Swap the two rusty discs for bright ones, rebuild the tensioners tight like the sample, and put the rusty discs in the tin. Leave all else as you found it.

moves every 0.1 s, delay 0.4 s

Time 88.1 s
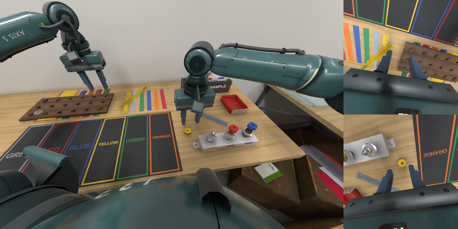C545 R518580319500600500401500488040e585527290 L428563350500600500401500483043e382524292 E515545

R500501500
hold
hold
R500504500
R500509500
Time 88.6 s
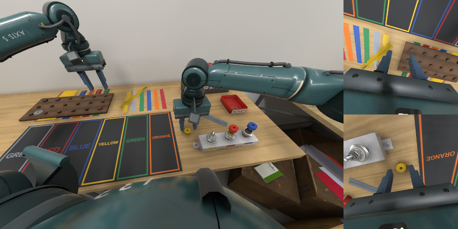C545 R517587319500600500401500488040e585530291 L428563350500600500401500483043e382524292 E515545

R500514500
R500515500
R500512500
R500508500
R500504500
hold
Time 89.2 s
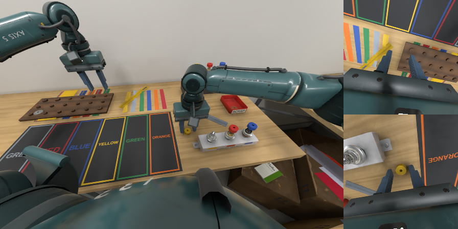C545 R517592319500600500401500488040e585532291 L428563350500600500401500483043e382524292 E515545

R500500500
R500500500500500500460
hold
hold
hold
hold
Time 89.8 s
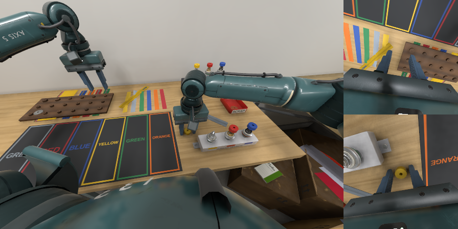C545 R517595319500600500401500488040e585534291 L428563350500600500401500483043e382524292 E515545

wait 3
R500495500
R500488500
R500477500
R500467500
R501460499
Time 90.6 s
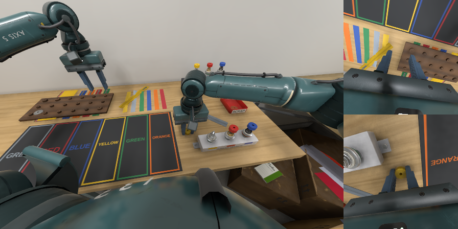C545 R517595319500600500401500488024e585534291 L428563350500600500401500483043e382524292 E515545

R504459497e501477496
R509465493e508480493
R515474489e516486490
R524485484
R531492479
